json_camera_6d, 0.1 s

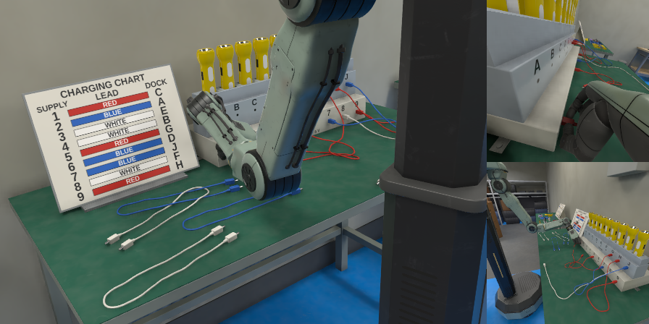R -28 -17 1471, -13 70 71, 88 -24 40, 2, tips 20 41 129, 24 70 133, 8 54 75, -14 51 67. Base. Camera 599, -7 -91 -40
{"arm": {"position": [-0.028, -0.017, 1.471], "rotation": [-0.453, -0.676, 0.581, 0.882, -0.244, 0.404], "gripper": 0.002, "thumb": [0.020, 0.041, 0.129], "index": [0.024, 0.070, 0.133], "middle": [0.008, 0.054, 0.075], "ring": [-0.014, 0.051, 0.067]}, "base": [0.000, 0.000, 0.000]}

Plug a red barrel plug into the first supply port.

{"arm": {"position": [-0.024, -0.031, 1.458], "rotation": [-0.453, -0.676, 0.581, 0.882, -0.244, 0.404], "gripper": 0.005, "thumb": [0.020, 0.037, 0.129], "index": [0.023, 0.074, 0.132], "middle": [0.008, 0.053, 0.076], "ring": [-0.014, 0.051, 0.068]}, "base": [0.000, 0.000, 0.000]}
